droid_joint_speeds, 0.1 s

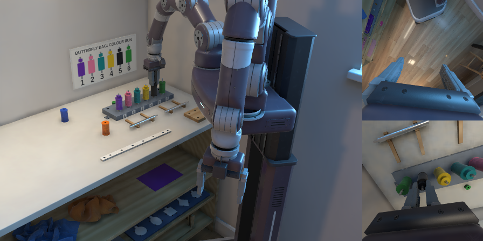R joints 72 56 28 65 1 31 -11, 204 -633 906, 1 -1 -100, 88 48 0, 20. L joints 60 9 34 125 0 12 -1, 182 402 1039, 0 -1 -100, -87 50 0, 94. Torso joints 848. Base. Camera 471 1184 1704, -19 -85 -48, -98 20 4

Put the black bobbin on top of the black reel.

[0.00, 0.03, 0.00, -0.01, -0.02, -0.01, 0.02, 0.63, 0.00, 0.00, 0.00, 0.00, 0.00, 0.00, 0.00, 0.00, -0.001, 0.000, 0.000, 0.00]
